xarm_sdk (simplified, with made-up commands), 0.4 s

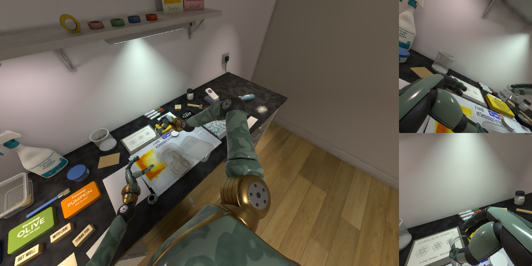R 537 -311 895, 59 55 -60, 68 -73 0, 33, tips 13 15 104, 17 61 105, 3 61 105. L 472 -145 844, 15 -96 -23, -99 -15 0, 74, tips 13 4 105, 18 -83 105, 4 -82 105. Camera 103 -66 1387, 38 -52 -77, -80 -60 0
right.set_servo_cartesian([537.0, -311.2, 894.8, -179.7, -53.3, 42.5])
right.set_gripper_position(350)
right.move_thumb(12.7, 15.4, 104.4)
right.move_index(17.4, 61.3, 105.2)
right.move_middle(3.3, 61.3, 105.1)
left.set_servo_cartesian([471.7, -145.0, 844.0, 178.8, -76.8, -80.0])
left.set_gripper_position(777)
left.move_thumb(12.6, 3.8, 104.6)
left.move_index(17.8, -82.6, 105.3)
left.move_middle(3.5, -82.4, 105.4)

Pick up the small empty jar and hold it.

right.set_servo_cartesian([514.8, -270.2, 897.8, -180.1, -53.3, 50.6])
right.set_gripper_position(185)
right.move_thumb(13.7, 28.9, 101.4)
right.move_index(17.4, 52.3, 103.2)
right.move_middle(3.5, 57.6, 104.3)
left.set_servo_cartesian([471.6, -144.8, 844.0, 178.9, -76.7, -80.1])
left.move_thumb(12.8, 3.7, 104.9)
left.move_index(17.7, -82.9, 105.8)
left.move_middle(3.5, -82.9, 105.5)
